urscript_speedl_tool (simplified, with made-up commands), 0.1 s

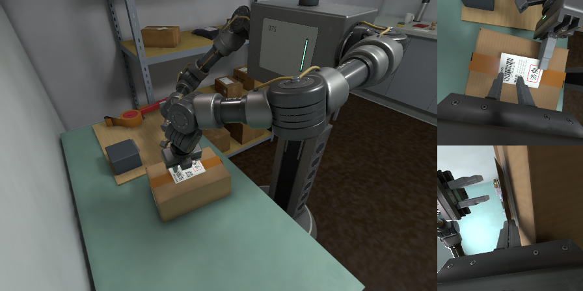R -91 572 647, 47 19 -86, -9 98 17, 0. L -135 533 563, -20 90 38, 89 0 45, 28. Base. Camera 695, -1 62 78, 100 2 0

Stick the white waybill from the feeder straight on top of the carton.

right: speedl(in_tool([0.000, 0.000, 0.000, 0.00, 0.00, 0.00]), a=5)
right: rq_move(255)
left: speedl(in_tool([0.024, -0.012, 0.106, 0.00, 0.00, 0.00]), a=5)
left: rq_move(190)
set_base([0.000, 0.000, 0.00])
